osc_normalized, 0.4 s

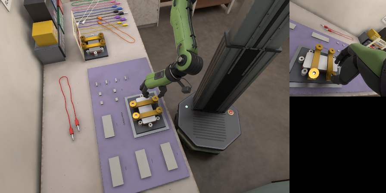R 271 -460 99, 1 -1 -100, 2 -100 1, 37, tips 15 21 124, 23 73 126, 7 73 125, -10 41 66. Base. Camera 652 -446 728, -50 -7 -86, -14 99 1

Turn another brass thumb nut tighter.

[0.003, 0.001, -0.001, 0.000, 0.000, 0.000, 0.24, 0.000, 0.000, 0.000, 0.000, 0.000, 0.000, 0.000, 0.000, 0.000, 0.000, 0.000, 0.000, 0.000, 0.000, 0.003]
